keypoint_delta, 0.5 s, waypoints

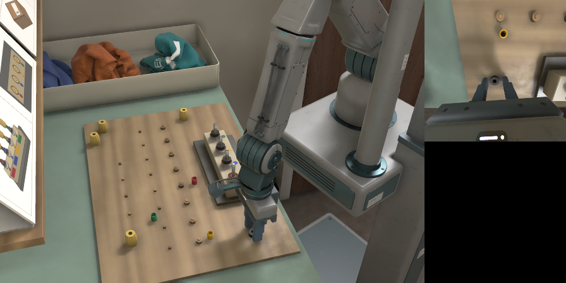R 91 841 731, 1 100 1, -34 0 94, 32. Base. Camera 867, 0 63 78, 100 0 0

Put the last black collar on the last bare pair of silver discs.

R498502500496500517509501481 B500500500
